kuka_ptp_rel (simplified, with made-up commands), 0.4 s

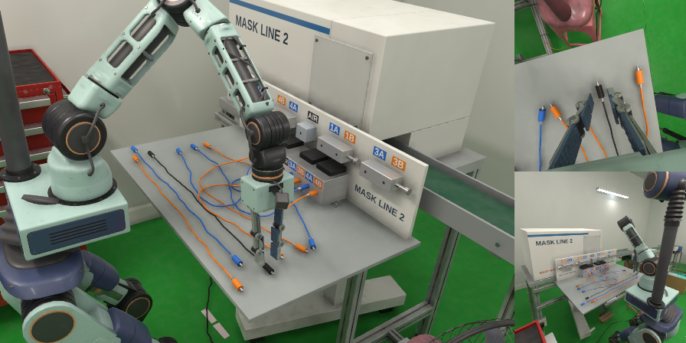R joints -6 42 -64 119 50 46 2, 332 -317 49, 1 -9 -100, -100 -3 -1, 30. Torso joints 295. Base. Camera -151 -991 696, 48 73 -48, 85 -53 5

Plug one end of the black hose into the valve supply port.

PTP_REL {A1 1.99, A2 1.96, A3 3.01, A4 0.46, A5 3.20, A6 -2.22, A7 -2.57}
